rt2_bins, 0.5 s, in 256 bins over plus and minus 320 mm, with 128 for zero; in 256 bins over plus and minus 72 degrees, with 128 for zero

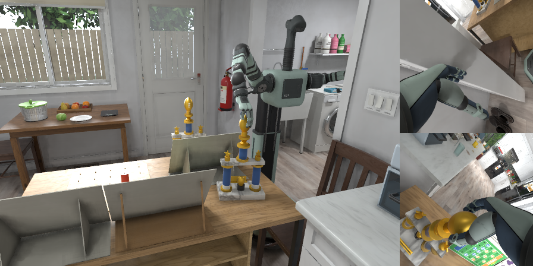R 523 -532 1155, -1 -1 -100, 99 -11 -1, 57, tips 13 4 105, 20 74 105, 5 75 105, -8 34 55. L 217 400 1048, 1 1 -100, -77 64 0, 81, tips 13 10 103, 18 -89 104, 3 -90 105, -11 -90 102. Base. Camera 1506 -1069 1507, -89 29 -34, 31 95 1

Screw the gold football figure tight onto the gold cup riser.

0 128 128 129 129 128 214 107 128 130 128 128 125 128 128 126 128 128 128 128 128 128 128 128 128 128 0 128 128 128 128 128 128 128 128 128 128 128 128 128 128 128
